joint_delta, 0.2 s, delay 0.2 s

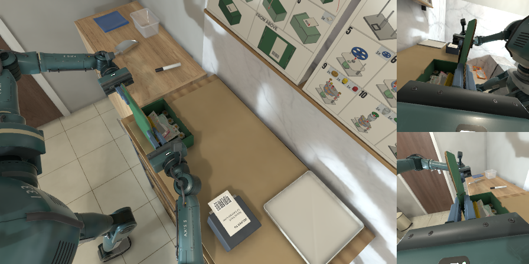R joints 61 13 -69 91 -56 34 -62, 405 197 178, -17 98 -7, 99 17 2, 9. L joints 59 94 -77 94 0 79 -110, 371 359 178, 18 -98 -8, -98 -18 -4, 2. Torso joints 357. Base. Camera 365 -211 815, 23 47 -85, 91 -41 2

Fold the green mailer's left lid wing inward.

R505492494497495492507491 L501498501501496502501498 B500500500
